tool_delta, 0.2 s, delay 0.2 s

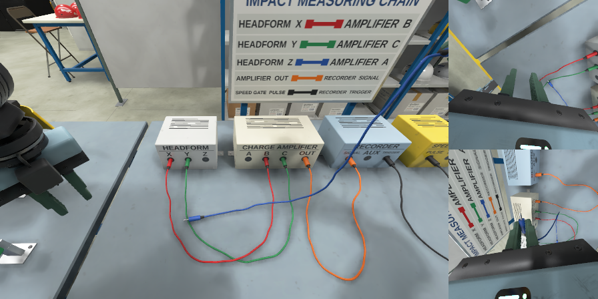R 331 72 282, -11 85 51, 15 52 -84, 11. L -268 285 171, 0 100 0, 65 0 76, 29. Base. Head 0 44. Camera 468, 0 69 73, 100 0 0

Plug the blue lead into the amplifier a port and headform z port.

R551563571465502506489 L500500500500500500500 B500500500
